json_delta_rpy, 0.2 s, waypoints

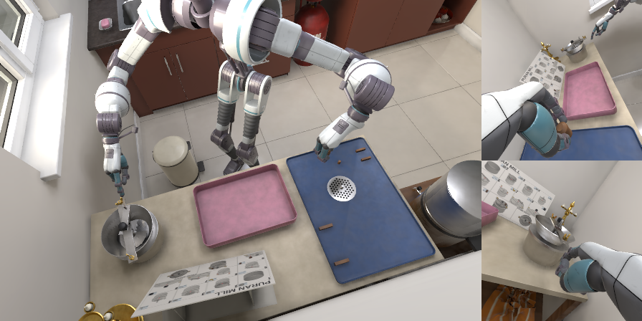R 656 -118 102, 22 14 -97, 83 50 26, 0, tips 45 96 117, 40 136 149, 8 50 80. L 201 579 279, -1 0 -100, -95 30 1, 18, tips 21 -36 153, 30 -77 155, 6 -72 154. Base. Camera 752 675 1113, -37 -35 -86, -56 83 -9

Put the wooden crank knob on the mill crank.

{"right": {"position": {"x": 0.1, "y": -0.1, "z": -0.1}, "rotation": {"roll": 0.1, "pitch": 0.0, "yaw": 0.0}, "thumb": {"thumb_x": 0.0, "thumb_y": -0.1, "thumb_z": 0.1}, "middle": {"middle_x": 0.0, "middle_y": 0.0, "middle_z": -0.1}}, "left": {"position": {"x": 54.6, "y": -22.2, "z": 11.0}, "rotation": {"roll": 0.4, "pitch": -0.6, "yaw": -1.5}, "grip": 0.03, "thumb": {"thumb_x": 1.1, "thumb_y": -15.7, "thumb_z": -3.9}, "index": {"index_x": -0.4, "index_y": 11.2, "index_z": -3.3}, "middle": {"middle_x": 0.9, "middle_y": 4.9, "middle_z": -1.8}}, "base": {"forward": 0.1, "left": 0.0, "turn_left": 0.0}}
